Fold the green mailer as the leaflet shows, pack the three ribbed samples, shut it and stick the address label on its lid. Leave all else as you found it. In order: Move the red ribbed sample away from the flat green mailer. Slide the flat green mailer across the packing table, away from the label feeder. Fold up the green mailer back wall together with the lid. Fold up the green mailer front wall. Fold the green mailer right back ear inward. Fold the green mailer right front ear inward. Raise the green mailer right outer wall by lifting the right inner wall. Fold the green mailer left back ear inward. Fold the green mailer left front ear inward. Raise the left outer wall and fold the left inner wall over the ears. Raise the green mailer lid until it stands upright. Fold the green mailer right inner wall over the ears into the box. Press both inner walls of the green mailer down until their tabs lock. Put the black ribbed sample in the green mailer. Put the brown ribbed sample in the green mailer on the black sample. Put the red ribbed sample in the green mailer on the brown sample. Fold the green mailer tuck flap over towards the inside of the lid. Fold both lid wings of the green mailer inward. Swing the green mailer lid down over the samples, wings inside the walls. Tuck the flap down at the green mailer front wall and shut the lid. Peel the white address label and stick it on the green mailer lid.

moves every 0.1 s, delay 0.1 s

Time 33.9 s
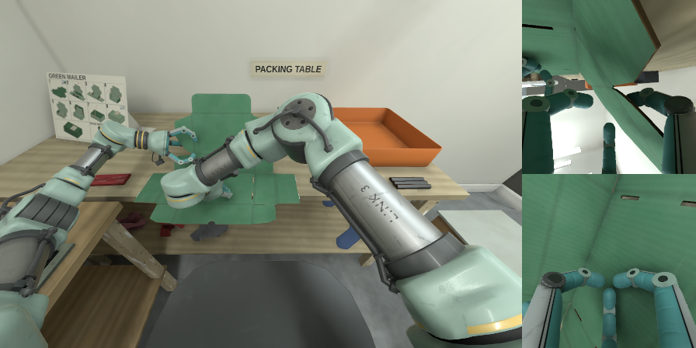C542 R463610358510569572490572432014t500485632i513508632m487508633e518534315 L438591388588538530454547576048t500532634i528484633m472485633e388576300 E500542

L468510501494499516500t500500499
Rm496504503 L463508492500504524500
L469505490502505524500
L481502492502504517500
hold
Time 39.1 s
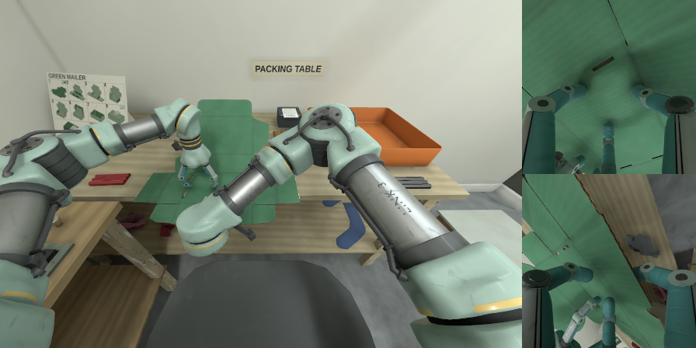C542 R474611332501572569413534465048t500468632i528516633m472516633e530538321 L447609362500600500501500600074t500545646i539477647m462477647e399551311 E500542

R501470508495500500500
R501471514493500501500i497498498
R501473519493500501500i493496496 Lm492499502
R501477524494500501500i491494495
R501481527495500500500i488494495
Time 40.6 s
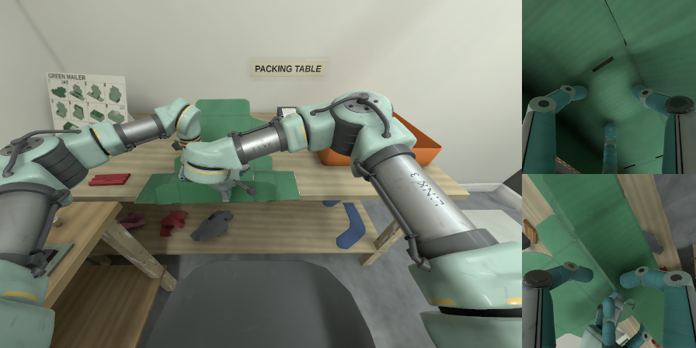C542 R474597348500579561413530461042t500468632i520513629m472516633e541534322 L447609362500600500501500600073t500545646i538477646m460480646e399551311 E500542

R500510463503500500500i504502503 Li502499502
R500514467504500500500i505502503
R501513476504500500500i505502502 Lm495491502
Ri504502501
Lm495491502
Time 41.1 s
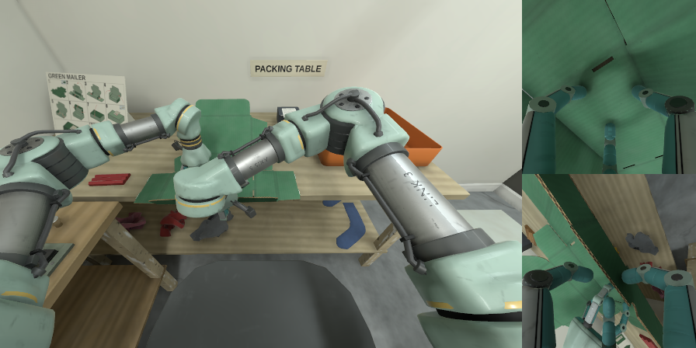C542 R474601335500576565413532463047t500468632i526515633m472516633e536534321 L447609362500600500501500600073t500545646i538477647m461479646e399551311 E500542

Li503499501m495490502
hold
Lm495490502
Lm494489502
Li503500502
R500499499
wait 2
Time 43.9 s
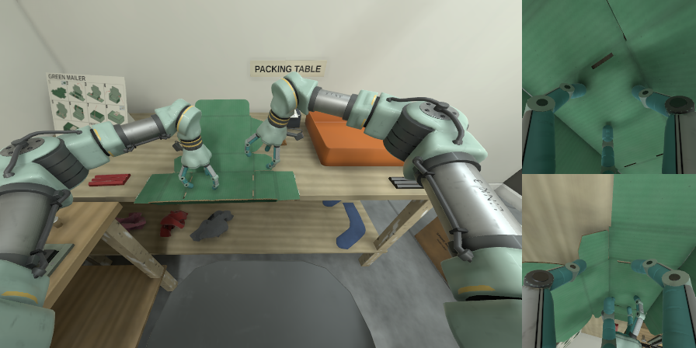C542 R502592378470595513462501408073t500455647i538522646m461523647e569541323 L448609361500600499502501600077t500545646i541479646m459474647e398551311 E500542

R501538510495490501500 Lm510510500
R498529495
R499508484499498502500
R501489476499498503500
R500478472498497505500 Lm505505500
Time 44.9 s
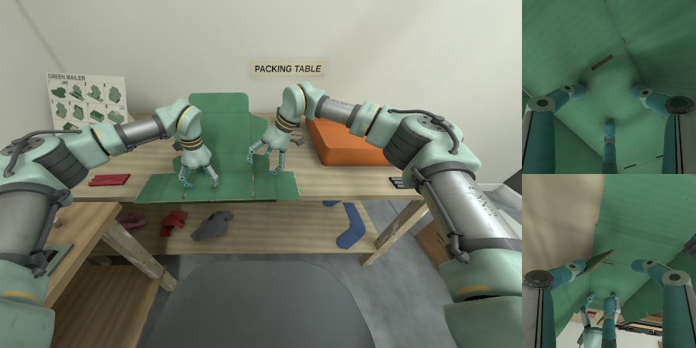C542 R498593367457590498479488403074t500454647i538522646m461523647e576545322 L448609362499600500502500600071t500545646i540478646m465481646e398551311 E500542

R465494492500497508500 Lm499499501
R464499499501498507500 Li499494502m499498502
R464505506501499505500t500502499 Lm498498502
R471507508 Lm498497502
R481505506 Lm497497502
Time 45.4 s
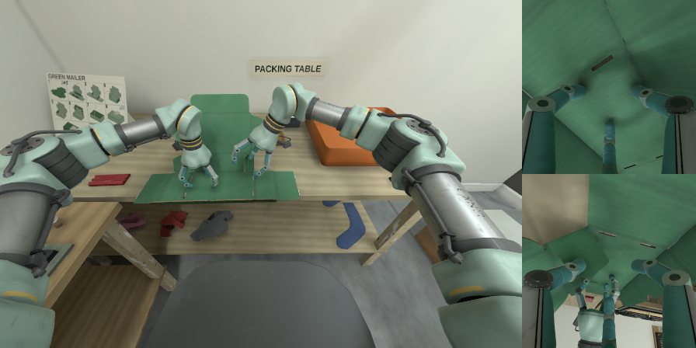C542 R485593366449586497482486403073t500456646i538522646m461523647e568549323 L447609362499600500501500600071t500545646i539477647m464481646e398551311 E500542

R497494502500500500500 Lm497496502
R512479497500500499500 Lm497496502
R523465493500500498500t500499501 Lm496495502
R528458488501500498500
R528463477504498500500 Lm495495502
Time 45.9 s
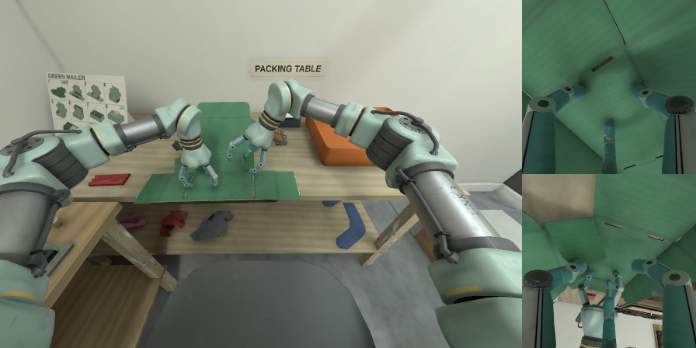C542 R487587366450586498482487403073t500456646i538522646m461523647e571543322 L447609362499600500501500600072t500545646i538477647m464480646e398551311 E500542

R526476462509495503500 Li501496501m495494502
R523489448514492506500 Lm494494502
R521498438517490508500 Lm494493502
R519503433518489510500 Li502496501m493493502
R517508432519489511500
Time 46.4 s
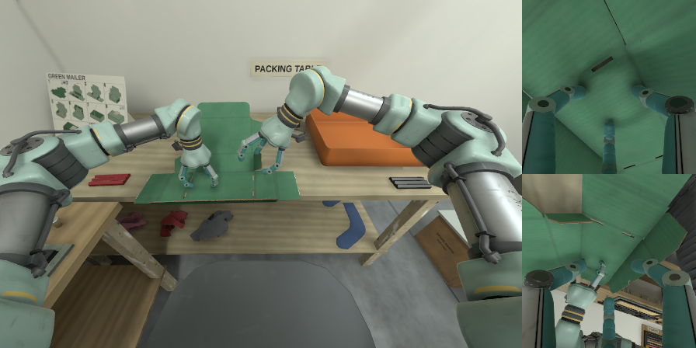C542 R497579346443582509492505400074t500455647i538522646m461523647e594544315 L447609362500600500501500600072t500545646i538477646m463480646e398551311 E500542

R514516442516490510500 Lm492492502
R507526462511492507500
R501535483 Li502497502m491491502
R497540498502498501500
R497533510 Li503497502m490490502
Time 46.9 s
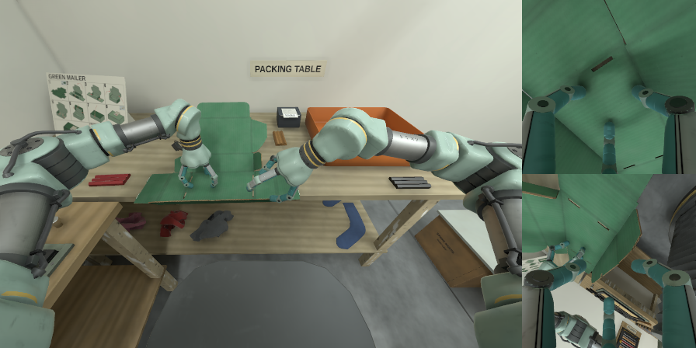C542 R500588332435574515500520402074t500455647i538522646m461523647e606556308 L447609362500600500501500600072t500545646i538477646m463480646e398551311 E500542

R499514521
R499496531 Lm489490502
R494486536 Lm489489502
R487483536 Li503498501m488489501
R478484532 Li504498501
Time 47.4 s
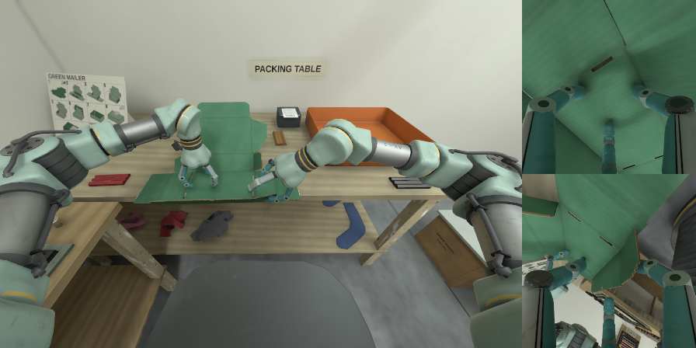C542 R499591343435574515500520402075t500455647i540524647m461523647e602557311 L447609362499600500501500600072t500545646i538477647m463479646e398551311 E500542

R469487525 Lm487489501
R462491517
R459495507i498497500 Li504498502m490491502
R458500497
R464502491 Li504498502m493494502
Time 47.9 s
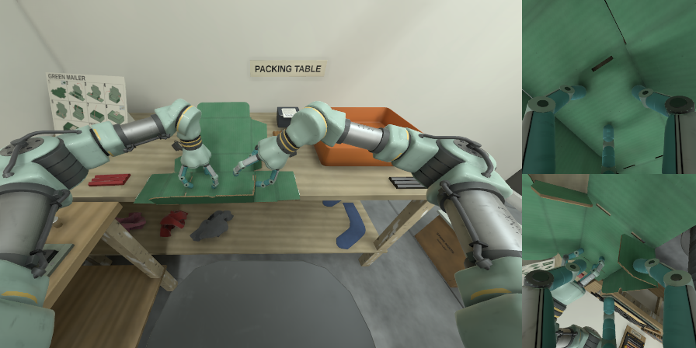C542 R486588350435574515500520402075t500455647i541523647m461523647e588554318 L447609362500600500501500600077t500545646i539477646m458474646e398551311 E500542

R476503492i497498500
Lm496496501
Lm497497501
Ri498500500 Lm498498501
Ri499501500 Lm499499502
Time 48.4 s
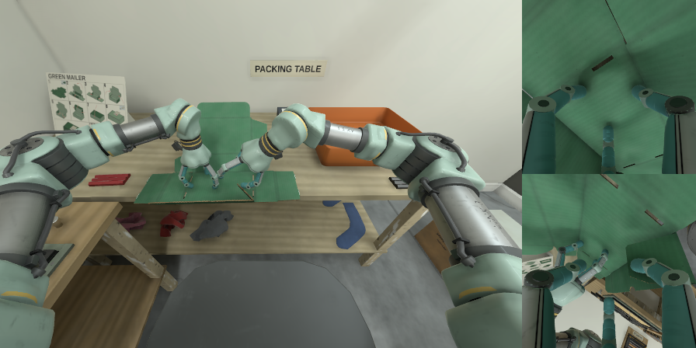C542 R479589348435574515500520402073t500455647i538521647m461523647e583555320 L447609362500600500501500600078t500545646i539478647m456474647e398551311 E500542

Lm500499502
Lm500500502
Ri500502500 Lm501500501
Lm502501501
Lm502502501
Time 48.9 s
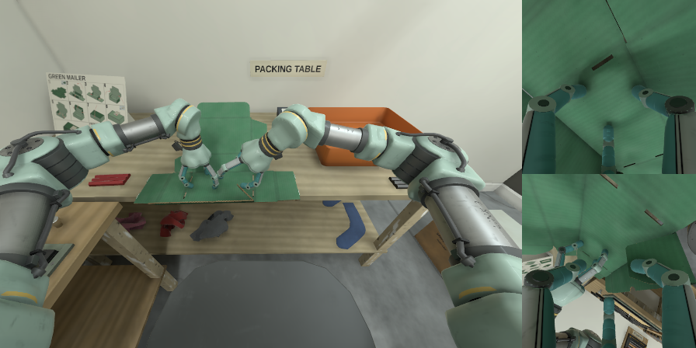C542 R479589348435574515500520402073t500455647i538522647m461523647e583555320 L448609362500600500501500600077t500545646i539478647m457474647e398551311 E500542

R499500500 Li503497501m503502501
Lm504503501
Ri501501500 Li503496501
Lm505504501
R501499500t500504497i497499496m503498498 Lm506504501
R516499498t500509492i490494487m510494488 Li502496501m506505501
R535500496t500511488i490494487m511494487 Lm507505500
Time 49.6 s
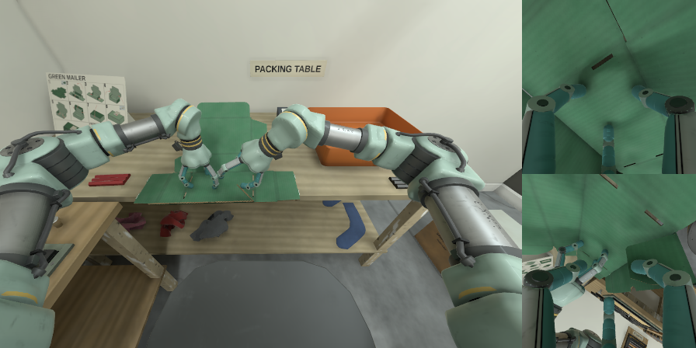C542 R480589348435574515500520402063t500460643i534520642m466520643e584555320 L448609362501600500501500600077t500545646i540478646m458475647e398551311 E500542

R550502493501501499500t500509493i498499500m502499500e546499480 Lm507506500
R556505491502502498500t500507497i492496499m507496499 Li501495501m508506500
R555512486504506493500t500511496i484491493m516491493 Lm509506500
R553520481506510489500t500515493i477486485m524486485 Lm509507500
R550528478507513485500t500494500i505503497m496503496
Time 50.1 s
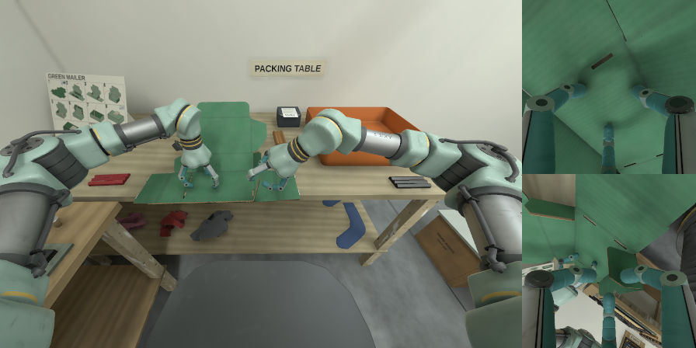C542 R501592344440577522496524403022t500478632i515509630m485509631e603553310 L448609361500600499502501600077t500545646i541478646m458475646e398551311 E500542

R547534479507514485500t500491501i511506502m489506501 Li499494502m510508500
R539539487506511488500t500490501i514508505m486508504
R531542497i507504502 Lm511508500
R523540508502503496500t500499499 Li499494502m510507500
R517533516 Li499493502
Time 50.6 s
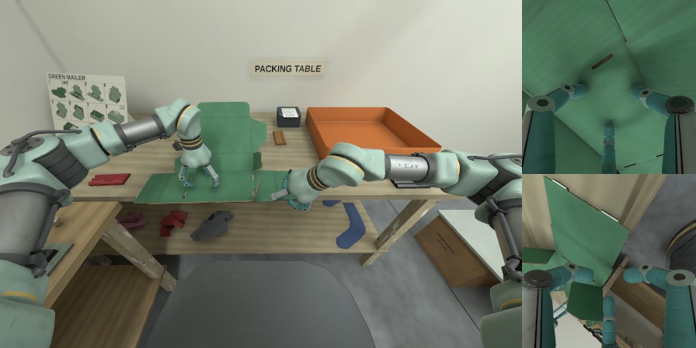C542 R519610341456583535487533406047t500468633i527516633m473515633e612557304 L448609362500600500502500600073t500545646i540478647m463479646e398551311 E500542

R509521523
R503508527 Lm506504500
R499489522501498500500e494492505 Li498494501m505504500
R497472514501496500500e497480504 Lm504503501
R494459510502495501500
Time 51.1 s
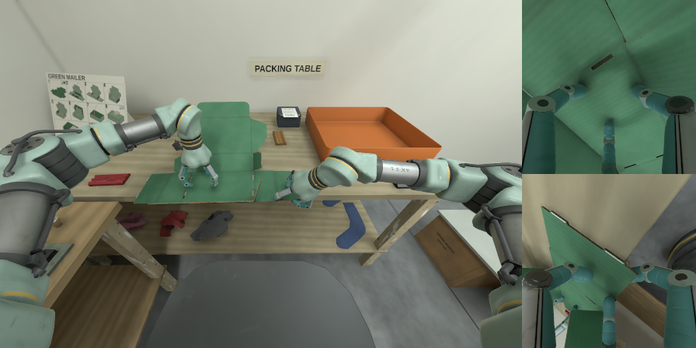C542 R520610349456583535489534407047t500468633i528516633m473516633e612558304 L448609362500600500502500600072t500545646i540478647m464479646e398551311 E500542

R490455510502495500500 Li498494501m503502501
R485455511 Lm502502501
R480457509501498499500i499499499 Li497493501
R475460507500501497500 Lm501501501
R470462506500503495500
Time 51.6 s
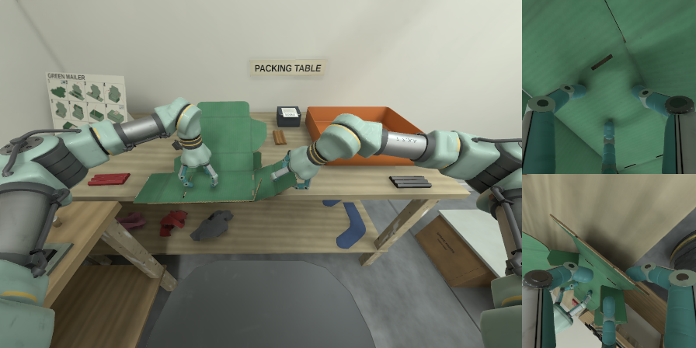C542 R514592353455582535493535407048t500468633i529517633m473516633e606547308 L447608362500600500502500600073t500545646i540477647m463479646e398551311 E500542

R465466505500505493500i498498499 Lm500501501
R462470504500506491500
R458476503501506489500i497498499 Lm500500501
R456480503503505488500
R453486501504503487500 Lm499500501
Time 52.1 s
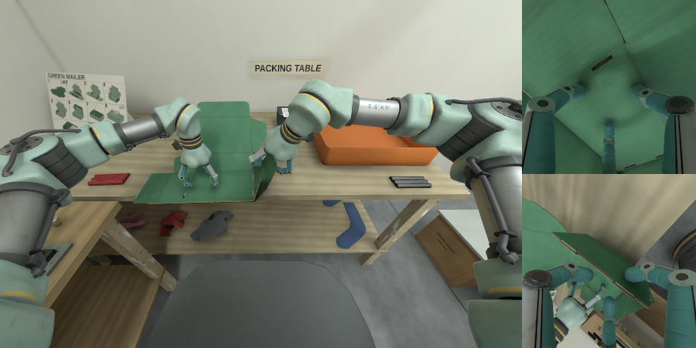C542 R500581354468587538491537408047t500468633i528516632m473516633e586532316 L447608362500600500502500600073t500545646i539477646m463479646e398551311 E500542

R452491501505501486500 Lm499500502
R451497500504499486500 Li498495502m499499502
R451503499503498486500
R452508499502496486500i498500500 Lm499499502
R457511498502496487500
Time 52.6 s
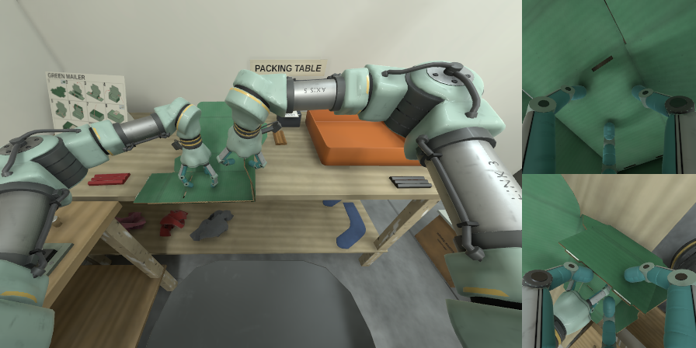C542 R481580355485589542500543410047t500468633i528515633m473516633e558523319 L447608362500600500501500600073t500545646i538477647m462479646e399550311 E500542

R482505499501498495500 Lm498498502
R513495500500501504500 Li499495501
R539489501499504512500 Li500495501
R552490501498505515500i498501499
R555497500497503516500 Li501495501m499497501
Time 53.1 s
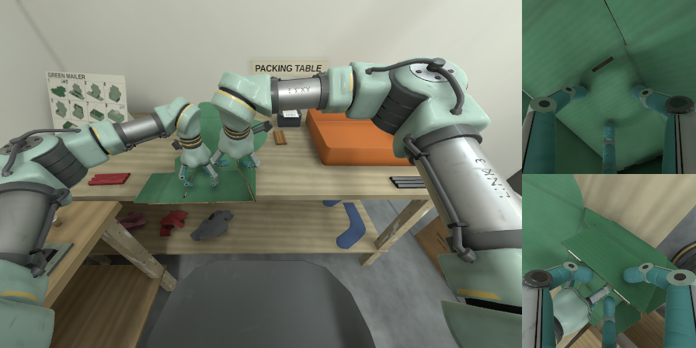C542 R484579355482589543497543410046t500468633i526515632m473516633e564524319 L447608362500600500501500600073t500545646i538477647m462478647e399551311 E500542

R555503499496500516500e578526490
R553510498496498516500i500501500 Lm497497501
R550514497496496515500 Li501496501
R537513497i501500501
Lm497497502
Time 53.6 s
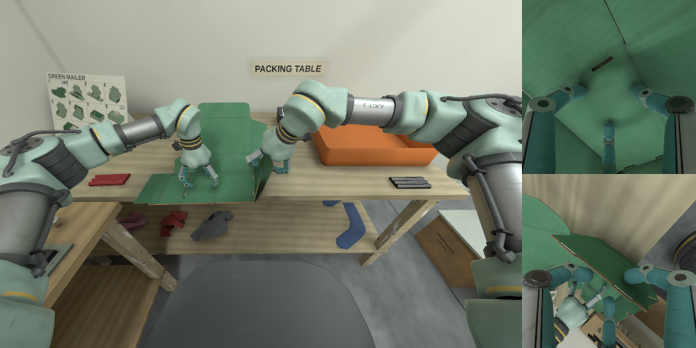C542 R505584354463585537490536407046t500468633i526516632m473516633e594537314 L447609362500600500501500600073t500545646i539477646m462478646e398551311 E500542

R506502499499499502500i501500501
Ri501500500 Lm496497502
Lm495496502
hold
R506493500 L499508497
R518479500 L499499496m495496502
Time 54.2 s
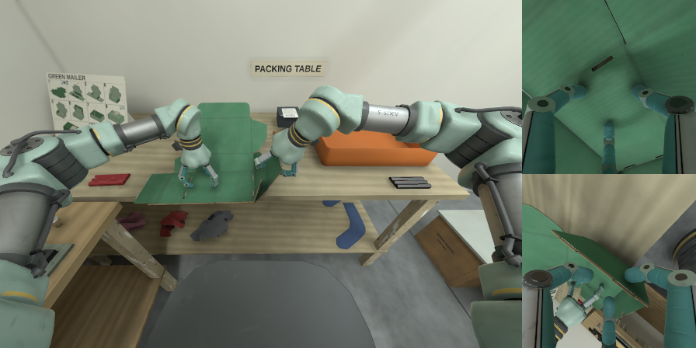C542 R506584354461585536491535407047t500468633i527516633m473516633e596538313 L447609362500600500501500600073t500545646i539477646m462478646e398551311 E500542

R521462500 L499489495i501496501
R509448499499503501500 L499479494i502497501m494495502
R491448499497508500500 L500470494i501501500m497497500
R476463499493517500500 L500467495i500503499m502502499
R470484501489525499500 L500468496i499503499m504503498
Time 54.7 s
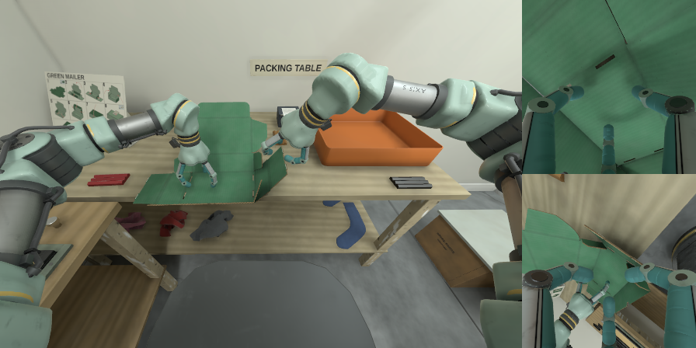C542 R509568354463585537486534407047t500468633i528516633m473516633e595527310 L447603360499600500501500600079t500545646i540475647m457474648e397546309 E500542

R469500503487530499500 L499468497
R471508503487532499500 L497469497500499499500i500501500
R473511503487533499500 L494470497500497497500
R474512502487533499500 L489475498500495496500
R473513503487532499500 L485484500500494494500
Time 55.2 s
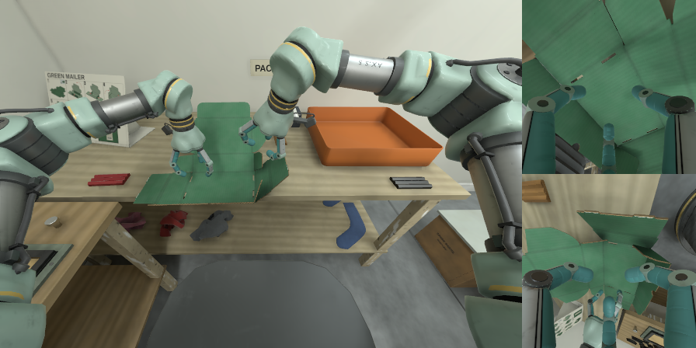C542 R498569355479592533448517417047t500468633i528516633m473516633e575522316 L446591359501600500499500600074t500545646i539477647m461477646e396539307 E500542

R473513503487532499500 L481492502500493493500
R473513503487532499500 L480499503500492493500
R474513503487532499500 L479502504500492493500
R474513503487532500500 L479503505500492493500
R474513503487532500500 L479503505500492493500
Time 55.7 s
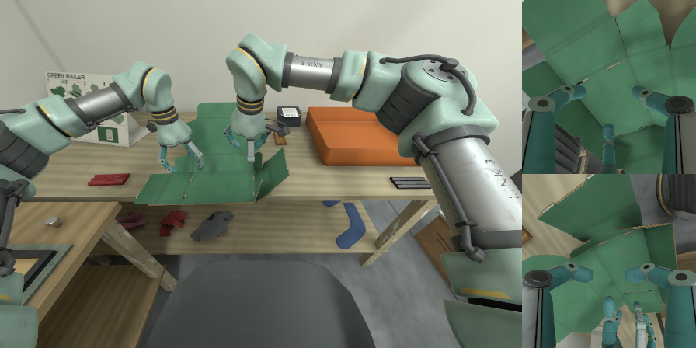C542 R487575356493598520416505447047t500468633i528516633m473516633e555524319 L439589360511599501489500599074t500545646i539477647m461477646e390542303 E500542

R474515504487532500500 L479503505501492493500
R476521504487531499500 L478503505501491493500
R477531503488528499500 L479503506501492493500
R482541502491523499500 L479503506500492492500
R489550500494515500500 L479502507500492492500
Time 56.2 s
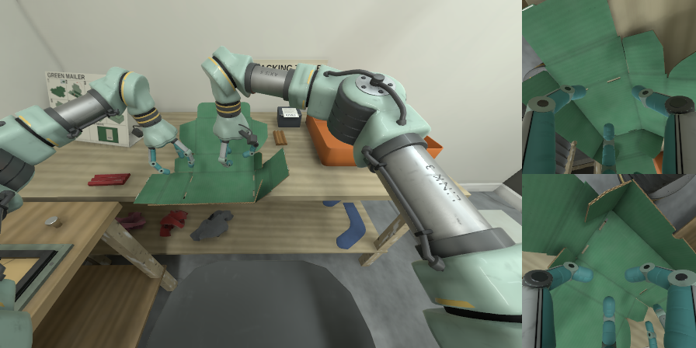C542 R477584358500600503401500487047t500468633i528516633m473516633e537531320 L430591363521598503477501597074t500545646i539477647m461477646e384546299 E500542

R496554500 L479502510500492493500
R500556499 L481503515500493494500
R501551498 L485504521501494495500
R501542498 L490506527
R501532499 L494507531
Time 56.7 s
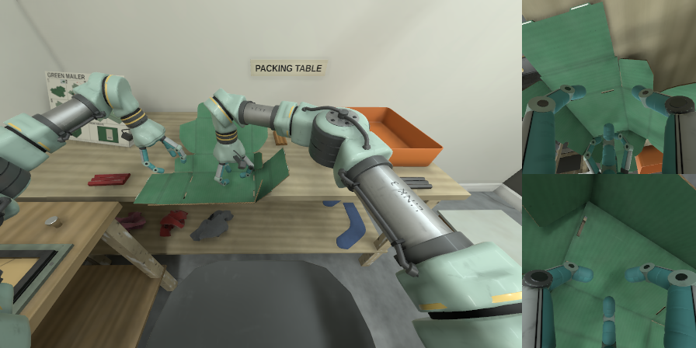C542 R475606358500600499400500497047t500468633i528516633m473516633e536546322 L422592369530595506468504595074t500545646i539477647m461477646e385548300 E500542

R501523499 L498507534500499500500
R501516498 L499506529
R501509498 L501503518
hold
Rm499500501
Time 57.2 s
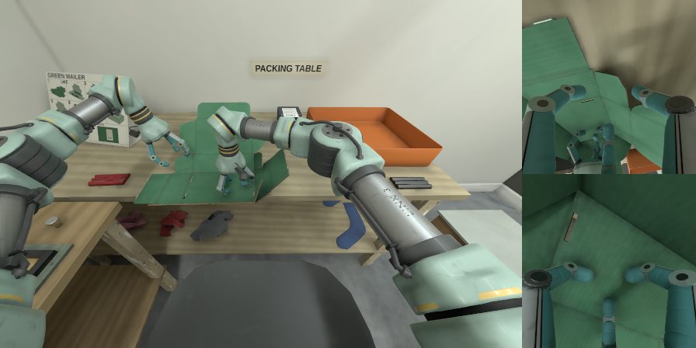C542 R475613358499600500400499497047t500468632i528516631m473516632e536549322 L421595381531595506467505594074t500545646i539477647m461477646e394548308 E500542

hold
Rt500500502i500500502m499501502
L501500499
L503509497
Ri500500503 L505520494
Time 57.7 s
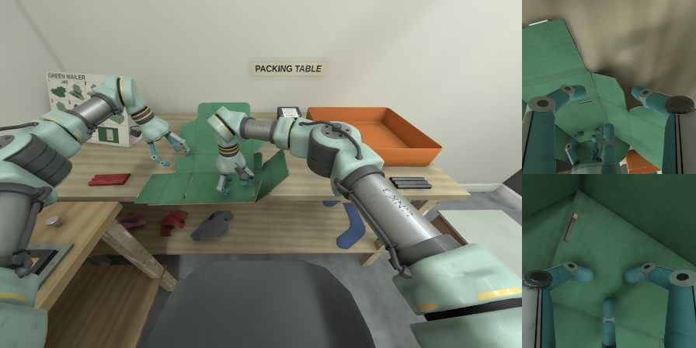C542 R475613359500600500400500497047t500468632i528516631m473516631e536549323 L421596381530595507467504594074t500545646i539477647m461477646e394548308 E500542

Rm498501503 L507528492
Rt500500503 L508530491
L505515487500500499500
Ri500500503 L502495481499501497500
L501479477498502495500
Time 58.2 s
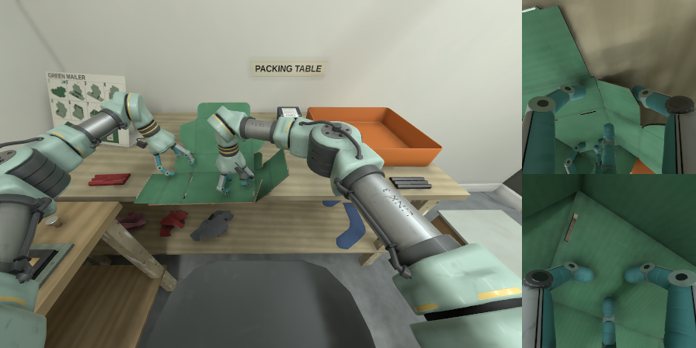C542 R475613359500600500400500497047t500469632i527516632m473516632e535549323 L423604377531595506467505594074t500545647i539477647m461477646e389554304 E500542

L504473474498503494500
L510473474498503492500
L516475476498504491500t500499500
L523479480498504491500
Rt500499502 L529483484499503491500
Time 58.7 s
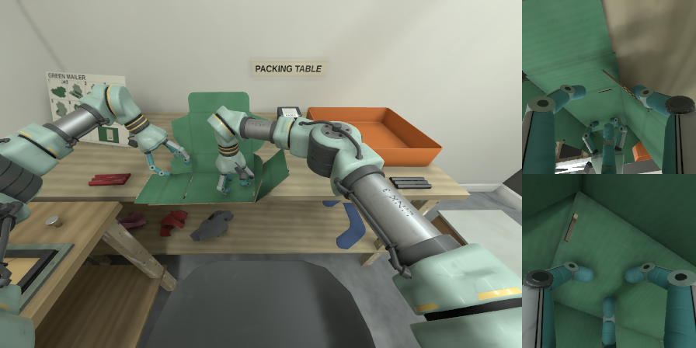C542 R475613359500600500400500497047t500469633i527516632m473515632e536549323 L427594367541591502472510595075t500546647i539477647m461477646e383552299 E500542

Rm497502503 L534490491500503491500t500498500
Ri501500503 L536495497500502492500
L536502504500502494500t500498500
L535507509501501496500t500498500
L525507508
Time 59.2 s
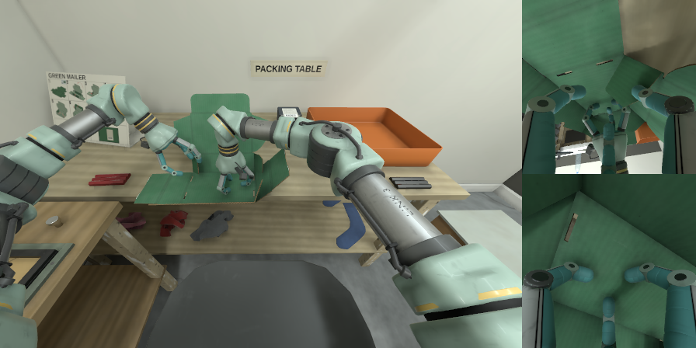C542 R475613359499600500400499497047t500469633i527516633m473515633e536549323 L441593367550586501476513596074t500544647i539477647m461477646e386555302 E500542

L513503505
L496488499500500500500
Ri501500502m497503502 L484471494499500502500
Rt500499501 L475459488500500502500
L472457482502501502500t500501500
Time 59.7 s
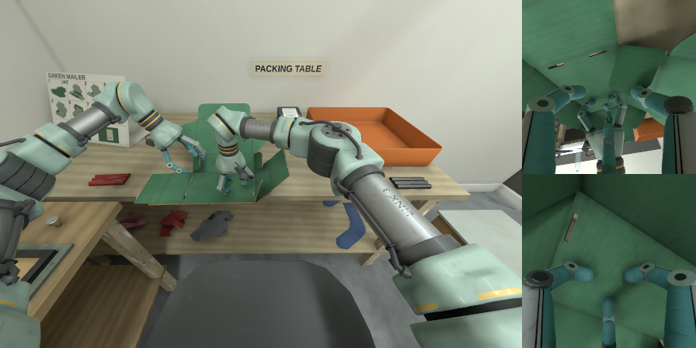C542 R475613359499600500400499497047t500469633i527516633m473515632e535549323 L440587366550587501475513596073t500544647i539477647m461477646e386552301 E500542

L475468466507504499500
Rm496503503 L479483449512507496500
Rt500498502i502500502 L483497435516509493500
Rt500499502 L485505430518510492500
Ri502500503 L487509428519511491500
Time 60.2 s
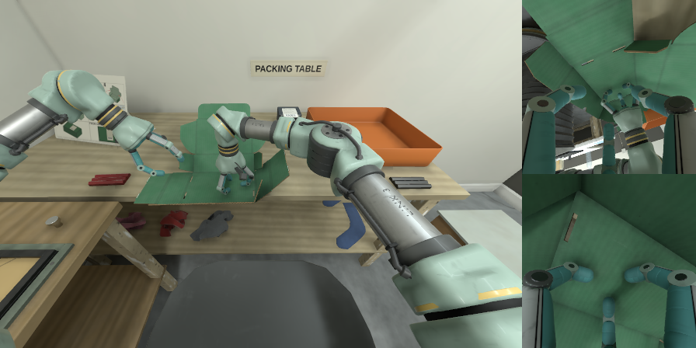C542 R475613359499600500400499497047t500468632i527516632m473515632e536549323 L431580347555583511484497599074t500544647i539477647m461477646e368554281 E500542

Rm496504503 L489512431518511491500
L493521448514509493500
L498531470509506496500
Rt500500502 L502540491505503498500
L503541503
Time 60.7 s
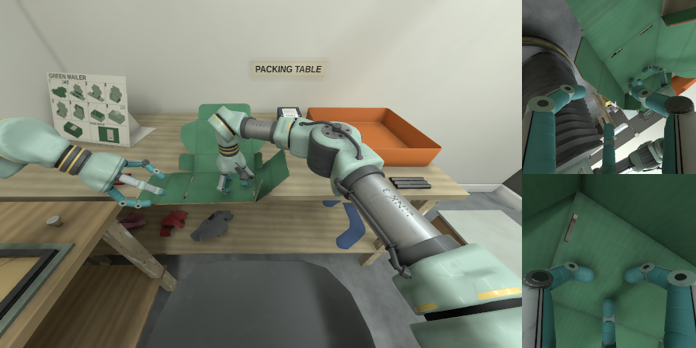C542 R475613359499600500400499497047t500469632i527516632m473516632e536549323 L428590329563575520494479598074t500544647i539477647m461477646e358558257 E500542

Rm496504503 L501524515
Ri503500503 L499502524
L501485532
L507478534
L516478533
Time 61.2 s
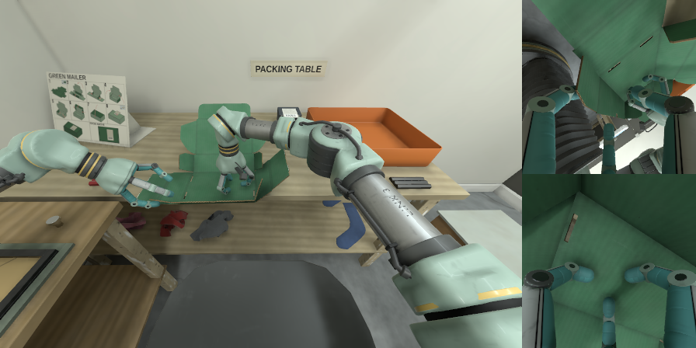C542 R475613359499600500400499497047t500469633i527516632m473516632e536549323 L429592339564575520494479598075t500544647i540476647m461477646e360561265 E500542

L526481529500500500500i499502500
L534486521
L539491513i497503499
L542497503i496503499
Ri504500503 L541502496
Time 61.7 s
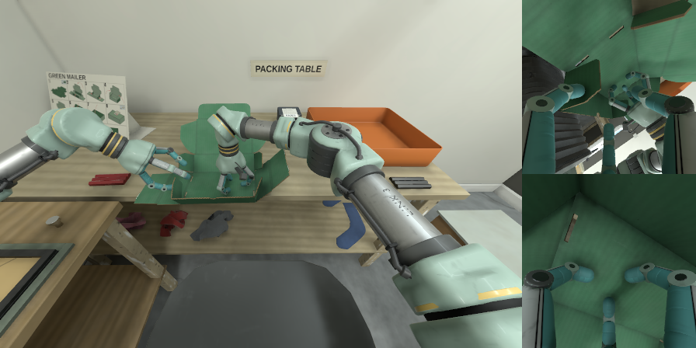C542 R475613359499600500400499497047t500469633i527516632m473516632e536549323 L443588346564575520494479598074t500544647i540478646m461477646e367561278 E500542

L531504493i496502500
Rt500500502m495504504 Li497501500
hold
Li499499500
hold
